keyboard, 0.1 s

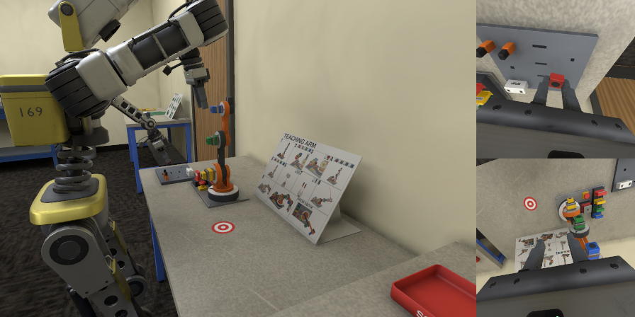R -124 98 957, 18 98 7, -40 1 92, 44. L -373 424 1374, 35 93 11, -26 -2 96, 25. Base. Camera 1242, 0 29 96, 100 1 0

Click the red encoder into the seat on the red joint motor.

L> d16 r8 s13 e5 j1 x25
